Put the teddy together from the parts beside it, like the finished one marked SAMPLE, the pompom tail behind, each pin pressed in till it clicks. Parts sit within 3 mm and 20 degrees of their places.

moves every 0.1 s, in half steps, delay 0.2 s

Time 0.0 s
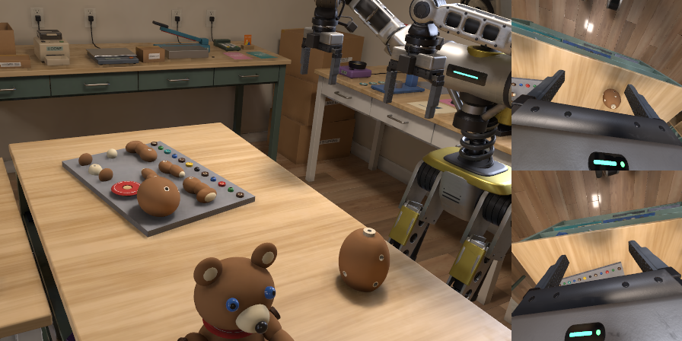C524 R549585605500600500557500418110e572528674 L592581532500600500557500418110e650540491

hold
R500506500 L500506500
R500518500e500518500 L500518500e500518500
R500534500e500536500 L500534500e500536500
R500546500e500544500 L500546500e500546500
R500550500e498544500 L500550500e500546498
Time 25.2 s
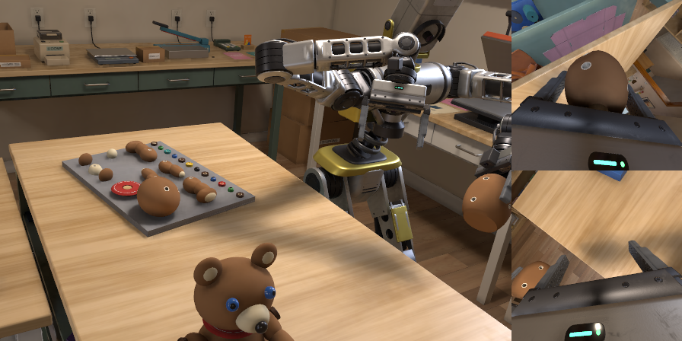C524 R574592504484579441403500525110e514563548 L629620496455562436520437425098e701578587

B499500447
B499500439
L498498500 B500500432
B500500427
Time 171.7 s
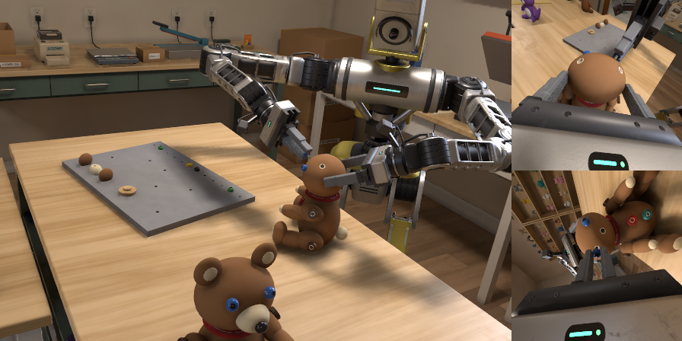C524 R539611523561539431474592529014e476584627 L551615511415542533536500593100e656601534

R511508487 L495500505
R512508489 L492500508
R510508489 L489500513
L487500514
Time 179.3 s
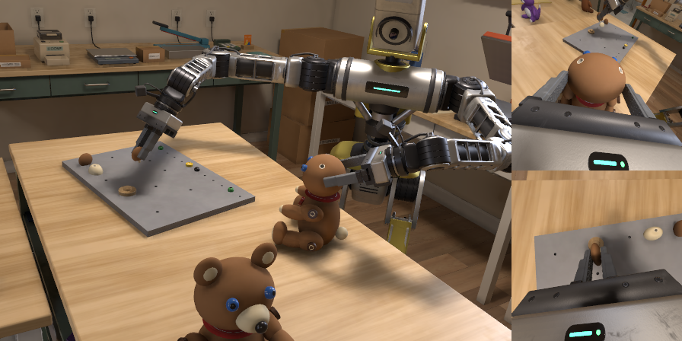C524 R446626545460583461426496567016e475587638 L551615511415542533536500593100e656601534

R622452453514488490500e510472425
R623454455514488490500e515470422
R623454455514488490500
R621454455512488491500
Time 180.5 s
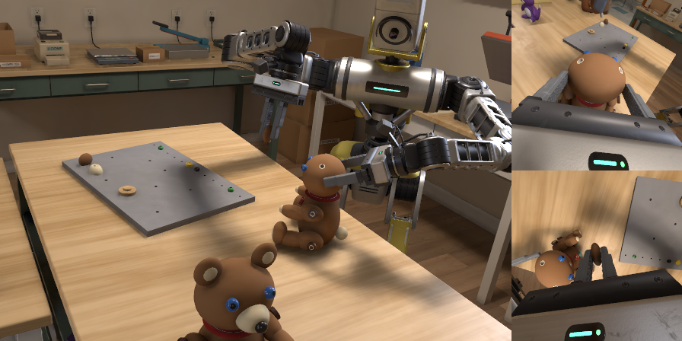C524 R521596516487597479411497545016e501565586 L551615511415542533536500593100e656601534

R591474469506492492500
R559496481505494495500
R533512492
R512518499
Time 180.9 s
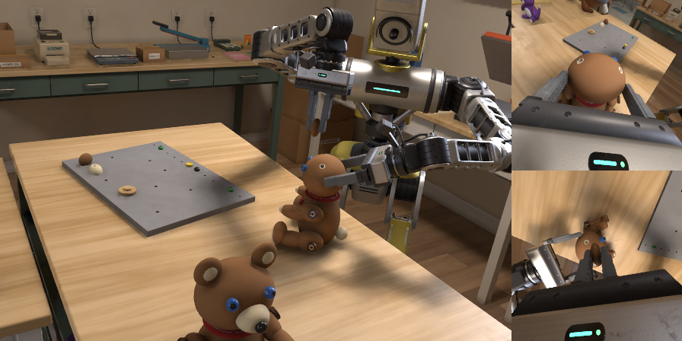C524 R543589508495599485407501537016e517561576 L551615511415542533536500593100e656601534

R504516501500500498500
hold
hold
hold
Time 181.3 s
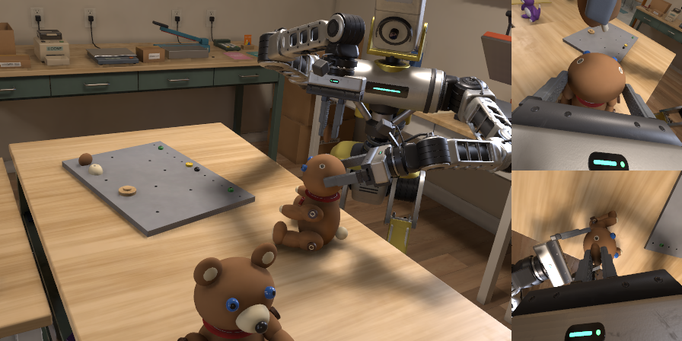C524 R546593507496599485407502537016e517563576 L551615511415542533536500593100e656601534

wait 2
R495510489
R490520478500500502500
R487532466
R486540462
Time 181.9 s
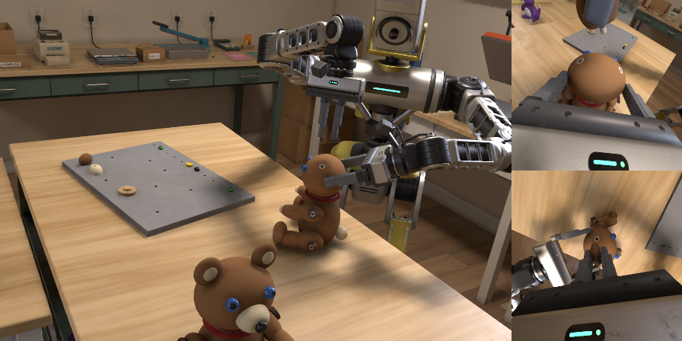C524 R545594506496599485407502536016e518564575 L551615511415542533536500593100e656601534

R492538475
R499532494
R501522504
R502518508
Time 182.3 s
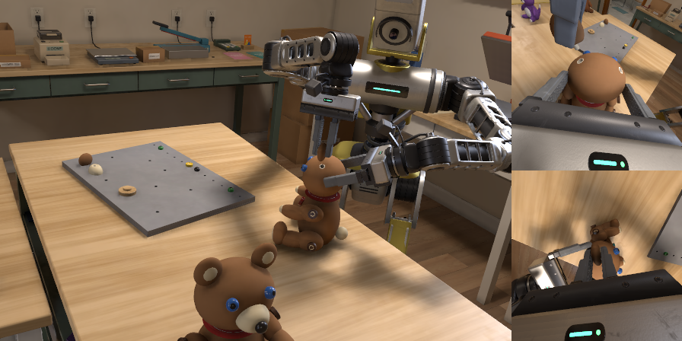C524 R543602500496599486407501536016e520568572 L551615511415542533536500593100e656601534

R502516510
R503516512
R505516511 L499500494
R505520511 L498500490
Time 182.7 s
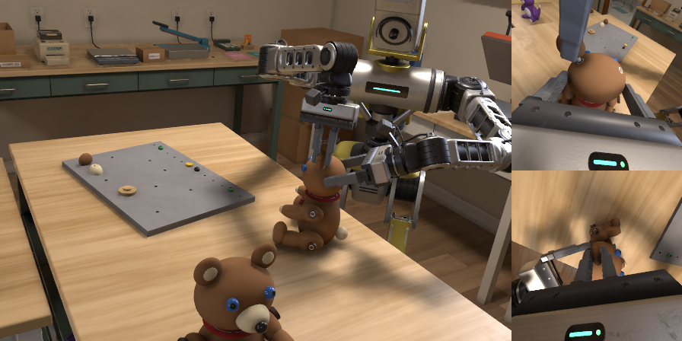C524 R543605502496599485407501537016e516569573 L551615511415542533536500593100e656601534

R505520511502498501500 L495500487
R505522513 L496502484
L496502483
R509522510
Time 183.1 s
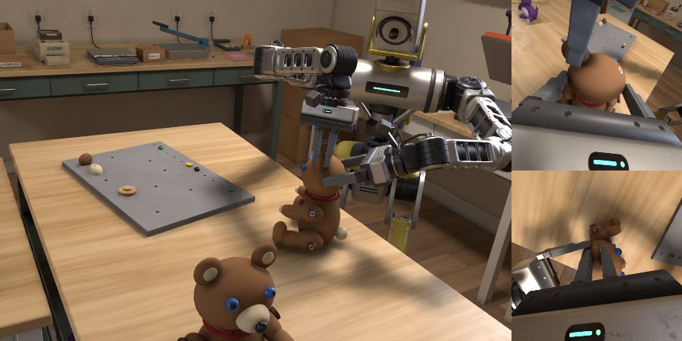C524 R543607503494598483407501537016e514570574 L551615511416542535538500592100e654601534

R508516506 L499502488
R507508502 L500502494
R503500497507498496500 L501502496
R500492494 L502502500
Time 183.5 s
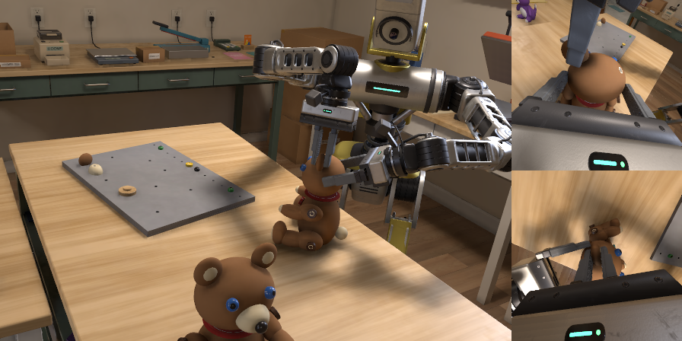C524 R543607503494598483407500536016e515570574 L551615511416542535538500592100e655601534

hold
hold
hold
R497492497498504500516
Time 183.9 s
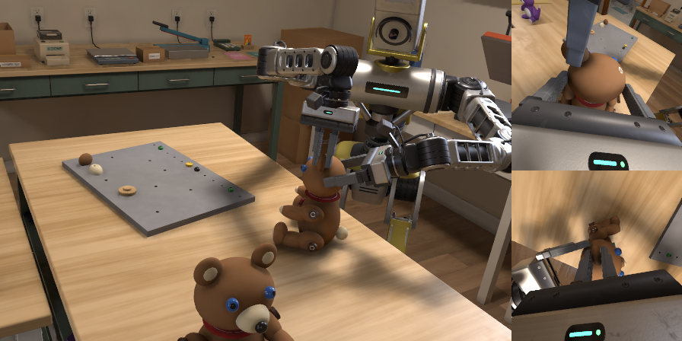C524 R544607502495599487406500535016e517570573 L551615511415542533536500593100e656601534

hold
R500492498
hold
hold
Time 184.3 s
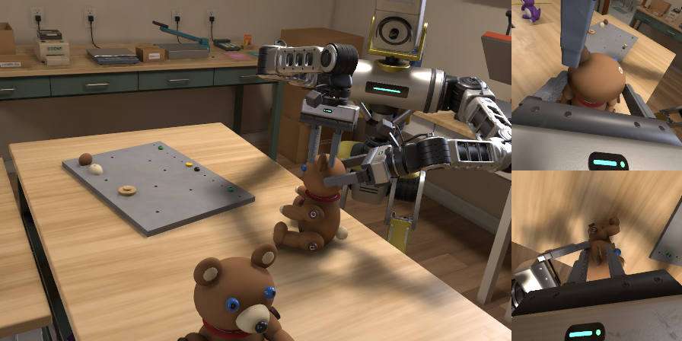C524 R543606502495599486407500536032e517569573 L551615511415542532536500593100e656601534

hold
R500492500
R500482500
R498464500
R493450506
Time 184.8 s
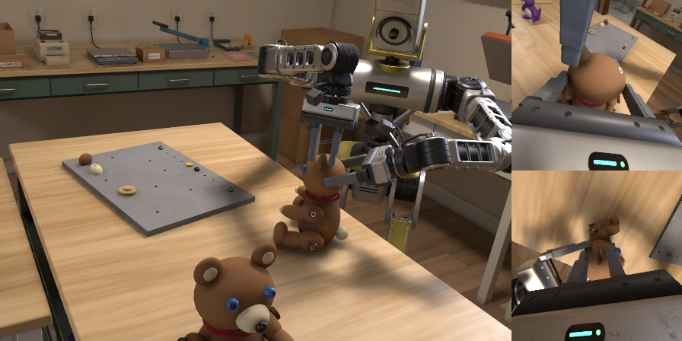C524 R543603502495599486407500536032e518568573 L551615511415542532536500593100e656602534

R475450517498502500500
R451464527497504503500
R422492541497506503500
R400518554497508505500
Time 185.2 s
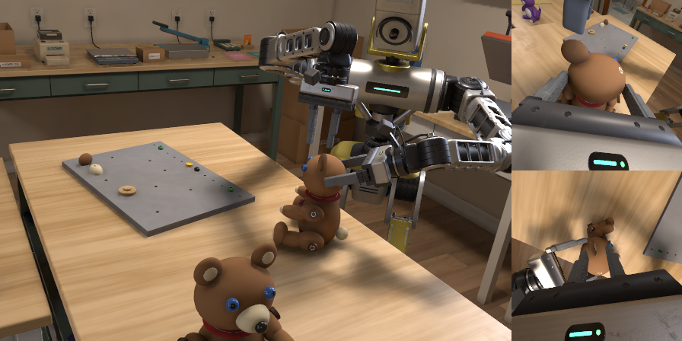C524 R538594505494599484407500538032e515564576 L551615511415542532536500593100e656602534

R386534562495512505500
R382538563495512505500
R384538562495510505500
R384536562495510505500
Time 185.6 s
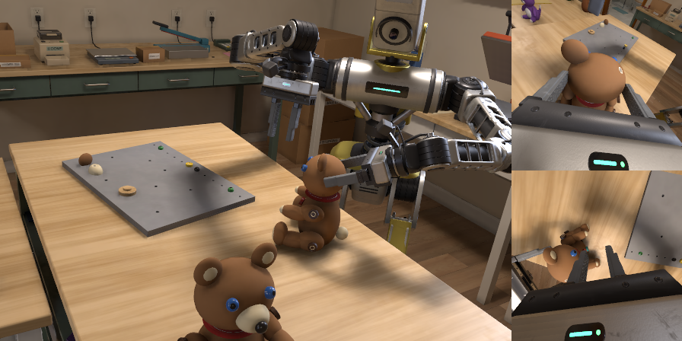C524 R515600518489598481411498545032e495569591 L551615511415542533536500593100e656602534

R382536565495510505500
R382536565493512506500
R382538563493512506500
R384538562495510505500
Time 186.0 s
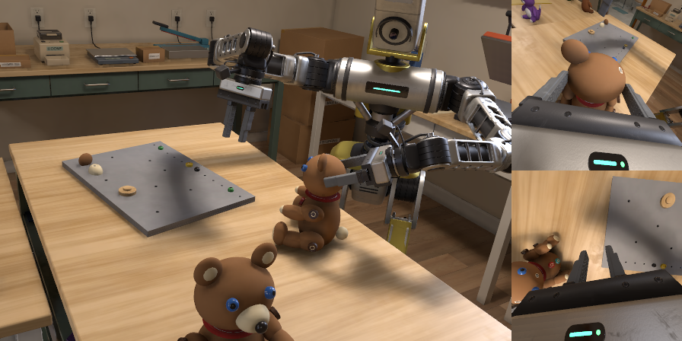C524 R489608532483596478415497552032e481576611 L551615511415542533536500593100e656602534

R384536562495510505500e477522588
R384536562493510506500
R382536563493510506500
R382536563493510506500
